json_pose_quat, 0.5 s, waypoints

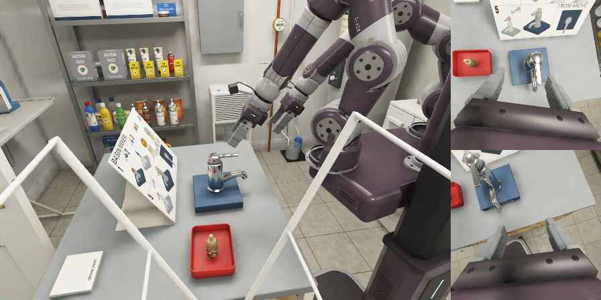R 383 169 226, 20 51 -84, 93 -36 0, 76. L 280 376 270, 25 47 -85, 88 -48 0, 80. Base. Camera -393 651 643, 81 -29 -50, -35 -94 -3
{"right": {"position": [0.383, 0.169, 0.226], "rotation": [0.160, -0.789, -0.545, -0.235], "gripper": 0.076}, "left": {"position": [0.280, 0.376, 0.270], "rotation": [0.142, -0.826, -0.491, -0.237], "gripper": 0.080}, "base": [0.000, 0.000, 0.000]}

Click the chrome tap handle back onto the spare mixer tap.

{"done": true}
